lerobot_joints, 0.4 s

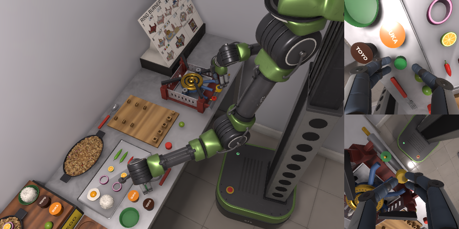R joints -43 -21 123 -37 -98 -99, 302 -94 969, -4 4 -100, -72 70 5, 14, tips 0 -16 145, 12 15 146, -12 15 147. L joints 37 13 74 37 -83 94, 494 462 891, -3 4 -100, 71 -70 -5, 43, tips 0 31 145, 12 -30 147, -12 -30 147. Torso joints 786. Base. Camera 134 847 2011, 26 -54 -80, -95 -31 -9
{"right_j1.pos": -43.1, "right_j2.pos": -21.0, "right_j3.pos": 122.6, "right_j4.pos": -37.2, "right_j5.pos": -97.5, "right_j6.pos": -99.0, "right_grip.pos": 11, "right_thumb_x.pos": 0.0, "right_thumb_y.pos": -16.0, "right_thumb_z.pos": 145.0, "right_index_x.pos": 11.5, "right_index_y.pos": 15.4, "right_index_z.pos": 146.3, "right_middle_x.pos": -11.5, "right_middle_y.pos": 14.8, "right_middle_z.pos": 146.7, "left_j1.pos": 37.4, "left_j2.pos": 13.4, "left_j3.pos": 73.9, "left_j4.pos": 37.2, "left_j5.pos": -82.6, "left_j6.pos": 94.4, "left_grip.pos": 34, "left_thumb_x.pos": 0.0, "left_thumb_y.pos": 30.6, "left_thumb_z.pos": 145.4, "left_index_x.pos": 11.5, "left_index_y.pos": -29.9, "left_index_z.pos": 146.5, "left_middle_x.pos": -11.5, "left_middle_y.pos": -29.6, "left_middle_z.pos": 146.7, "t1.pos": 786.0, "forward.pos": 0.0, "left.pos": 0.0, "turn_left.pos": 0.0}

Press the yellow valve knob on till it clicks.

{"right_j1.pos": -43.1, "right_j2.pos": -20.9, "right_j3.pos": 122.6, "right_j4.pos": -37.2, "right_j5.pos": -97.6, "right_j6.pos": -99.1, "right_grip.pos": 0, "right_thumb_x.pos": 0.0, "right_thumb_y.pos": -12.5, "right_thumb_z.pos": 145.2, "right_index_x.pos": 11.5, "right_index_y.pos": 11.9, "right_index_z.pos": 146.5, "right_middle_x.pos": -11.5, "right_middle_y.pos": 11.5, "right_middle_z.pos": 146.4, "left_j1.pos": 37.4, "left_j2.pos": 13.4, "left_j3.pos": 73.9, "left_j4.pos": 37.2, "left_j5.pos": -82.6, "left_j6.pos": 94.3, "left_grip.pos": 34, "left_thumb_x.pos": 0.0, "left_thumb_y.pos": 31.2, "left_thumb_z.pos": 145.5, "left_index_x.pos": 11.5, "left_index_y.pos": -29.2, "left_index_z.pos": 146.4, "left_middle_x.pos": -11.5, "left_middle_y.pos": -29.7, "left_middle_z.pos": 146.6, "t1.pos": 786.0, "forward.pos": -0.1, "left.pos": -0.1, "turn_left.pos": 0.0}
